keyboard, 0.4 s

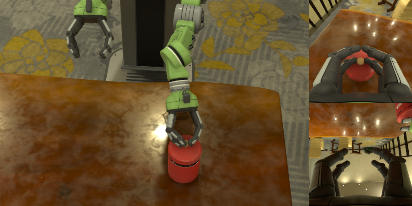R -172 958 1002, -2 58 -82, 100 0 -3, 59, tips 18 -37 146, 18 37 146, -18 37 147, -18 -37 146. L 103 1161 845, 13 59 -80, -99 0 -16, 1, tips 18 10 144, 18 -7 142, -18 -16 146, -18 17 146. Camera 1317, 1 76 65, 100 -1 0

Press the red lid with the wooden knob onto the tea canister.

L> a2 f3 s3
